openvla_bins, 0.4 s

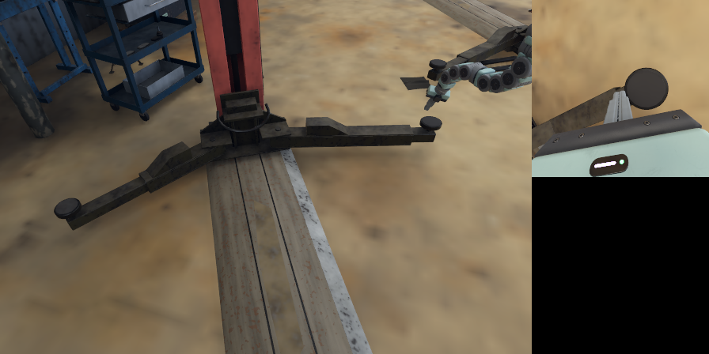R 920 -397 2016, -9 45 89, 95 30 -6, 0. Base. Camera 1434, -5 -73 -68

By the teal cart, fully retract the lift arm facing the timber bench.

128 128 128 128 128 128 12 132 204 150
